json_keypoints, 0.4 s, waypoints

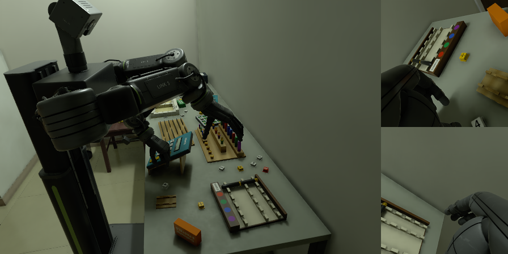R 528 -202 290, 0 0 -100, 100 0 0, 81, tips 13 -10 103, 18 89 104, 3 90 105, -11 90 102, -24 88 86. L 311 -78 105, -1 -1 -100, -96 28 1, 15, tips 13 -20 104, 13 -59 105, 6 -36 62, -9 -34 55, -18 -33 50. Base. Camera 478 -826 640, -6 89 -45, 100 3 -7
{"right": {"points": [528.2, -202.0, 410.0, 477.6, -201.9, 290.2, 578.2, -202.0, 289.9], "thumb": [12.6, -10.4, 103.3], "index": [17.7, 89.0, 104.3], "middle": [3.3, 89.6, 105.3], "ring": [-10.5, 89.9, 102.2], "little": [-23.7, 87.8, 85.8]}, "left": {"points": [312.0, -76.6, 224.9, 293.9, -73.4, 105.1, 327.4, -83.3, 104.8], "thumb": [12.8, -20.0, 104.4], "index": [12.9, -58.7, 105.2], "middle": [5.6, -36.3, 62.4], "ring": [-8.6, -34.1, 55.3], "little": [-18.0, -32.6, 49.8]}, "base": [0.0, 0.0, 0.000]}

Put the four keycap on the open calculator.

{"right": {"points": [527.5, -202.1, 410.6, 477.0, -202.1, 290.6, 577.6, -202.2, 290.5]}, "left": {"points": [312.2, -79.8, 153.6, 296.1, -73.2, 33.6, 328.5, -87.0, 33.7], "thumb": [12.7, -20.0, 104.5], "index": [12.8, -58.8, 105.2], "middle": [5.5, -36.2, 62.4], "ring": [-8.6, -34.2, 55.4], "little": [-17.7, -32.6, 49.8]}}
